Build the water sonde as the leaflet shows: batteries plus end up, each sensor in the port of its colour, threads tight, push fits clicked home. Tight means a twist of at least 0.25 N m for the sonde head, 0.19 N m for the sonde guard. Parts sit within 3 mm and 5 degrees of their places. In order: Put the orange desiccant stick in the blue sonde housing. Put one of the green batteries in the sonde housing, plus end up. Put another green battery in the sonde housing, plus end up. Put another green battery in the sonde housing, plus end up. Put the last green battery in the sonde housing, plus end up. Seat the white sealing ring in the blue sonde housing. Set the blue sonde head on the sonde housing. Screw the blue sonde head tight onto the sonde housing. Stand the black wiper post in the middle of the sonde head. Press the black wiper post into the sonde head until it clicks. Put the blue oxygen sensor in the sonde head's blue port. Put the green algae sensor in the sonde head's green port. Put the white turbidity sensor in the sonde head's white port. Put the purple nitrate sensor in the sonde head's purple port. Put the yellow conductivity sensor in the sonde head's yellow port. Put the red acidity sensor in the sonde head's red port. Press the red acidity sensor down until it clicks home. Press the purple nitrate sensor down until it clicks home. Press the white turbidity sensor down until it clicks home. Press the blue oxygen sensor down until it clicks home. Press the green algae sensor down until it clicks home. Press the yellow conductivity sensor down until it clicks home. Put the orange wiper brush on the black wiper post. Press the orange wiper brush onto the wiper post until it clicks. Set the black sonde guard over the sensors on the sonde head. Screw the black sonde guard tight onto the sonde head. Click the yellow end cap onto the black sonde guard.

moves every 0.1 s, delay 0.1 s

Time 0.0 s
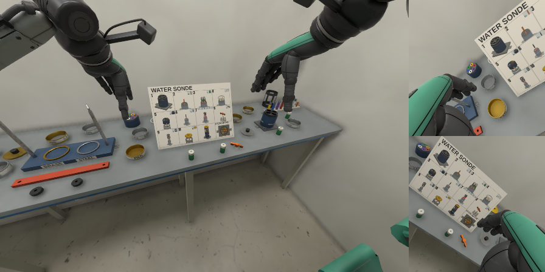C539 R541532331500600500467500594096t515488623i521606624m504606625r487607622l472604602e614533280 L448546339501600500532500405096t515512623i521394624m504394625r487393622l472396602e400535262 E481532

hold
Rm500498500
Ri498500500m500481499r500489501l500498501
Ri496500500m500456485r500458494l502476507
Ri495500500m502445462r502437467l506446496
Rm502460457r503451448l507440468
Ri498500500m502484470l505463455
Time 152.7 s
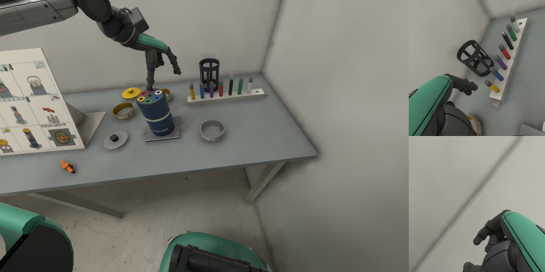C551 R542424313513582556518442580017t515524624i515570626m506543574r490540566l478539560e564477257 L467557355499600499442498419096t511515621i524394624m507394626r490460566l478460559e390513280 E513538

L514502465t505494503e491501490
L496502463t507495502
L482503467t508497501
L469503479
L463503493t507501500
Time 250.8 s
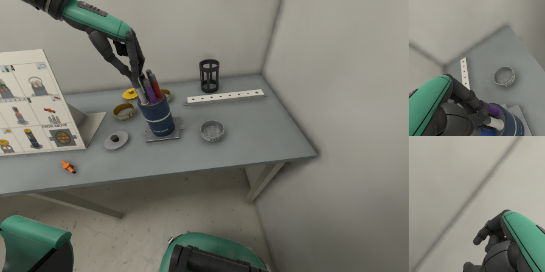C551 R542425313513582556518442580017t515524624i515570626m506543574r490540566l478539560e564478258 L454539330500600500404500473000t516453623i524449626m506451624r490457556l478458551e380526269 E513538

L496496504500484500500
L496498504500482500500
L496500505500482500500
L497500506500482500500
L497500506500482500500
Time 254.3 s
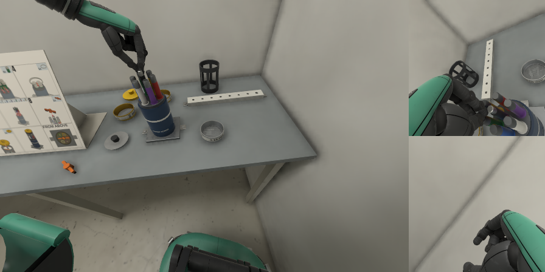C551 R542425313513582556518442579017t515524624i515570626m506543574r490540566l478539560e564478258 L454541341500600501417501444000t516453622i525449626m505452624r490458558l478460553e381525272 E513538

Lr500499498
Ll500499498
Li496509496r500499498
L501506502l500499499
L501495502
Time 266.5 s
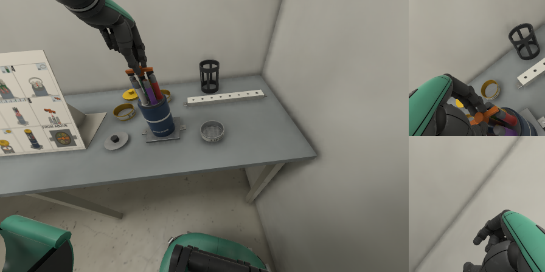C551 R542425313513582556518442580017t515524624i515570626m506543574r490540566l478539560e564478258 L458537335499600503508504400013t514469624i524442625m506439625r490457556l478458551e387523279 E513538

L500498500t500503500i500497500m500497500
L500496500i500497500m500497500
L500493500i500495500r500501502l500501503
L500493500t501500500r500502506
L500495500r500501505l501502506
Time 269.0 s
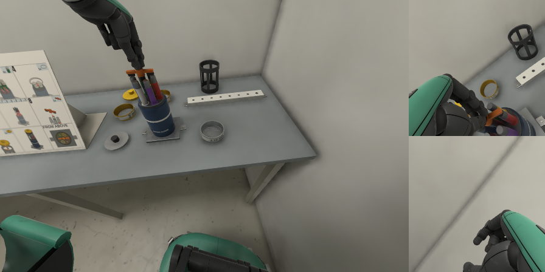C551 R542425313513582556518442579017t515524624i515570626m506543574r490540566l478539560e564478258 L457535336501600501507501400000t515458624i524449625m506450625r490460562l479461556e387523280 E513538

Lt502480491i497511495m499510495r500499498l500499498
L500513501r500500497l500499498
Lr499500497l500499498
L500510502l500499498
L501498503m497508496r500499498l500499498
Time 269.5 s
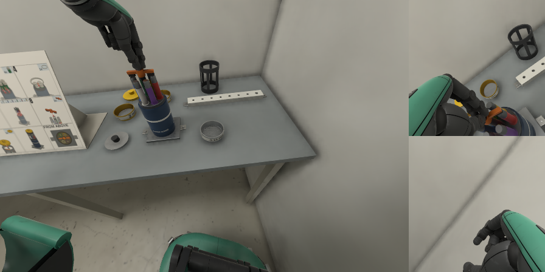C551 R542425313513582556519442579017t515524624i515570626m506543574r490540566l478539560e564478259 L457536336501600501507501400000t515457623i525449625m508451624r490459559l478459553e387524280 E513538

L503485507
L512478521i496509496r500499499
L523481534t502484493i497508497e529486527
L531493543t501500500i500495501m501494501r500500501l501501501
L532501548t500532505i504469504m501465505r500501506l501501503
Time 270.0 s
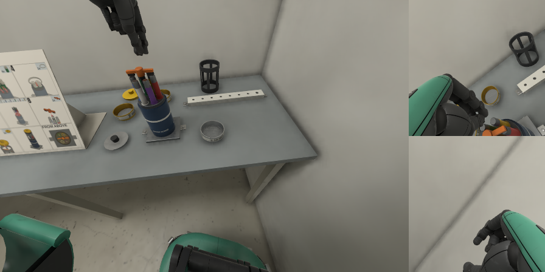C551 R542425313513582556518442580017t515524624i515570626m506543574r490540566l478539560e564478258 L462529343500600499507499400000t515455623i524450625m505451624r490458557l478458551e394520287 E513538

L532508549501499500500t500554501i503453501m501447502r500501505l500502504
L531511548t500551498i499455497l501502506
L531514547501499500500i496473495m501475496r500500502l500501505
L530516547i497488497r500500502l500501504e540500518
L530519546501499500500t500503499r500500502e541500515
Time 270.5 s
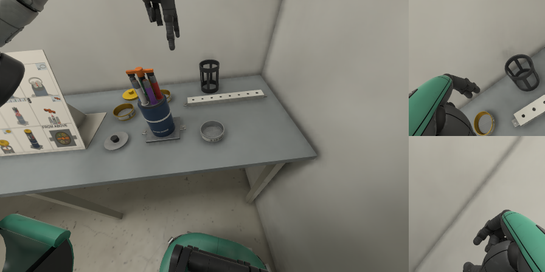C551 R542425313513582556518442580017t515524624i515570626m506543574r490540566l478539560e564478258 L478533367500600499508499400096t515509624i525398625m506398627r490459562l479461558e414519300 E513538

L530521546r500500502e546500514
L530524544m500499500r500500502
L528527543
L525532539r500501501
L522534534501499500500
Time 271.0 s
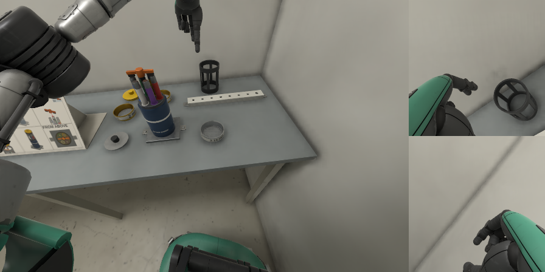C551 R542426313513582556518442580017t515524624i515570626m506543574r490540566l478539560e564478258 L493544390500600499509499400096t515512623i524394624m507394625r490459565l478461560e438519306 E513538

L516534524
L509529514
L503518506
L501507502
hold
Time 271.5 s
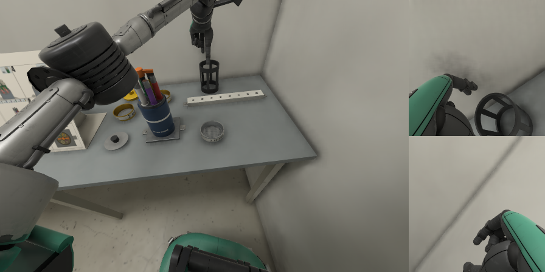C551 R542426313513582556518442580017t515524624i515570626m506543574r490540566l478539560e564478258 L500559400500600499510499400096t515512623i524394624m507394625r490460566l478461560e454524306 E513538

L500500500501500500500
hold
hold
L505508501
L510517503
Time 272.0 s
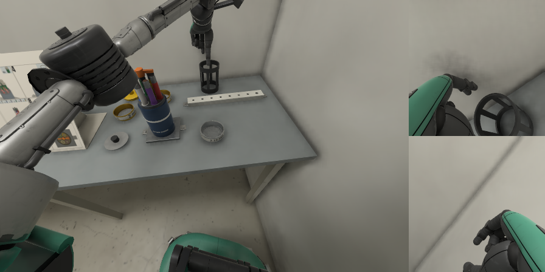C551 R542426313513582556518442580017t515524624i515570626m506543574r490540566l478539560e564478258 L500559400500600500510500400096t515512623i524394624m507394625r490460566l478461560e454525306 E513538

L509523502
L504521501t500493502i500503501m500503500
L500514500500499500500t500490501i500505501m500505500
L499505500
Lt500495500i500505500m500505500
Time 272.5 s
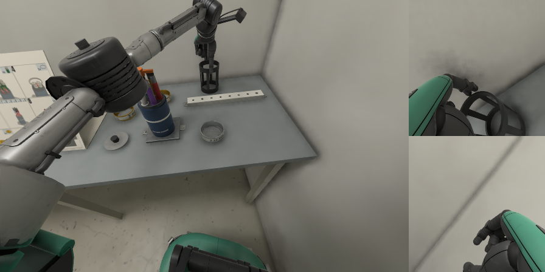C551 R542426313513582556518442580017t515524624i515570626m506543574r490540566l478539560e564478258 L503568401500600500510500401094t515506624i524397625m507396625r490460566l478461560e457528306 E513538

Lt500495500i500505500m500505500
Lt500494500i500505500m500505500
Lt500499500i500502500m500505500
Li500500501m499500500
Lt500491501i500504501m500502500l501500499
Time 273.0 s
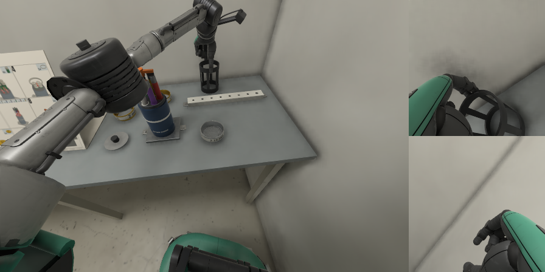C551 R542426313513582556518442580017t515524624i515570626m506543574r490540566l478539560e564478258 L503568401500600500510500401083t515501624i524403625m506403625r490460566l478461560e457529306 E513538

L500499499500501500500t500481501i500508501m500505500r500500497l501500497
Lt501477500i499511501m500509500
Li499511501m500510500r500500497l501500497
Lr500500497l501500497
L500497500r500500497
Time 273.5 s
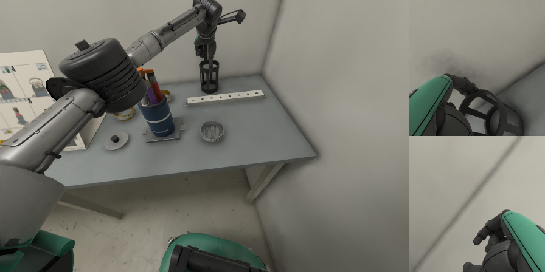C551 R542426313513582556518442580017t515524624i515570626m506543574r490540566l478539560e564478258 L503568401500600500510500400080t515498625i524403625m506403625r490460562l479461556e457529306 E513538

L498485498r500500497l500500498
L496471494r500500497l500500498
L492458488e478481501
L489451482r500499498l500499498
L485449479
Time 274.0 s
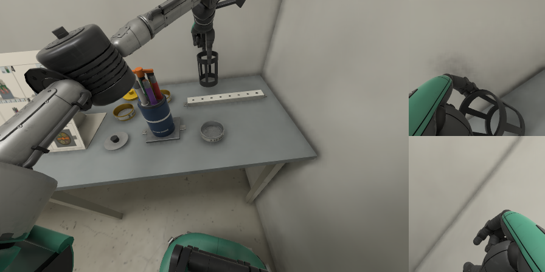C551 R542425313513582556519442580017t515524624i515570626m506543574r490540566l478539560e564478258 L500556398500600500510500400080t515498625i524404625m506403625r491461558l479461553e453524306 E513538

L485449477
L484450476r499499499l500499499
L484450476
L483450475e479479492
L483451474i498511501r500498499l500499499
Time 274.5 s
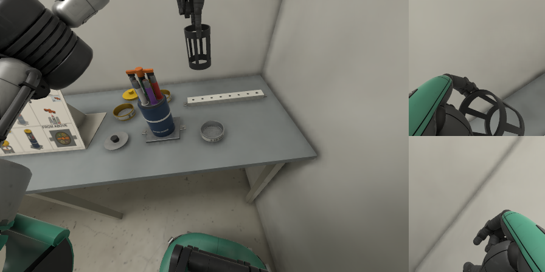C551 R542425313513582556518442580017t515524624i515570626m506543574r490540566l478539560e564478258 L492531387500600500510500400080t515498625i524404626m506403625r490459557l478459551e439515305 E513538

L482452473
L482452473
L481453472
L481454472
L480455471
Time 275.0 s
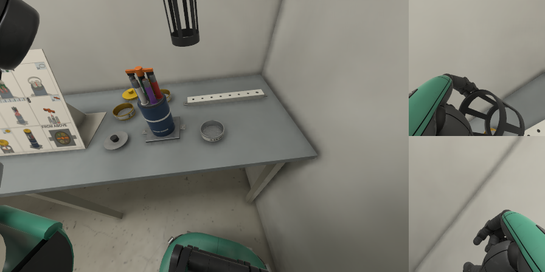C551 R542425313513582556518442580017t515524624i515570626m506543574r490540566l478539560e564477258 L483507373500600500510500400080t515498625i524404625m506403625r490457556l478458551e431505301 E513538

L480456469e489480488
L479458468e486479485
L478459467500500500500e484476482
L476463464e479475477
L474468462t500480500m501510500e475476474
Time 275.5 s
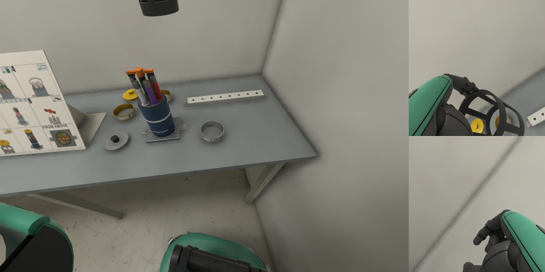C551 R542426313513582556518442580017t515524624i515570626m506543574r490540566l478539560e564478258 L472486357500600500510500400080t515498625i524404625m506403625r490457556l478458551e424495295 E513538

L472481459e468486474
L472496459e462498476
L477520466e459514484
L483539476e461524490
L490551486e466529493
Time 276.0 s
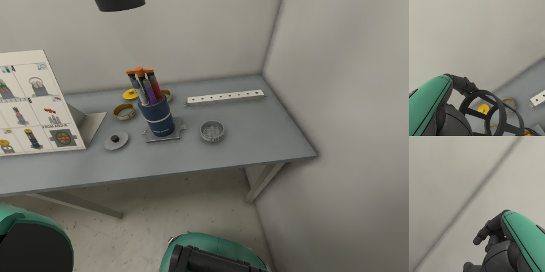C551 R542425313513582556518442580017t515524624i515570626m506543574r490540566l478539560e564478258 L459485339500600501510501400080t515498625i524404625m506403625r490457556l478458551e407491283 E513538

L495552493e473527494
L499544497
L500532498
L500518499
L500506500
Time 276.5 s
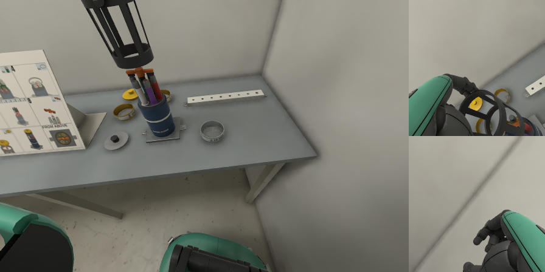C551 R542425313513582556518442580017t515524624i515570626m506543574r490540566l478539560e564478258 L457507335500600500510500400080t515498625i524404625m506403625r490457556l478458551e394504280 E513538

hold
hold
L501510500499500500500
L501521500
L501530500499500501500
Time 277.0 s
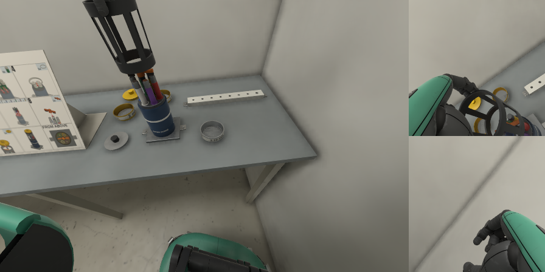C551 R542425313513582556518442580017t515524624i515570626m506543574r490540566l478539560e564478258 L457510336500600499510499400080t515498625i524404625m506403625r490457556l478458551e393505280 E513538

L500531500
L500533500
L500532500
L500528499
L500521499
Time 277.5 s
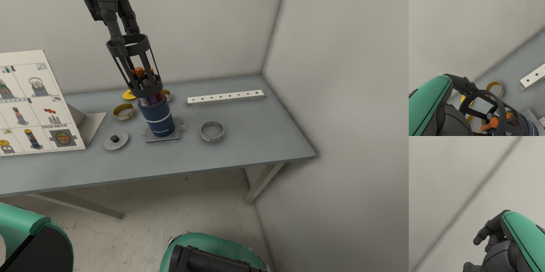C551 R542425313513582556518442580017t515524624i515570626m506543574r490540566l478539560e564478258 L458527336499600499510499400080t515498625i524404625m506403625r490457556l478458551e389513279 E513538

L500512500
hold
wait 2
L500500499
L500502498e499497497
L500504498
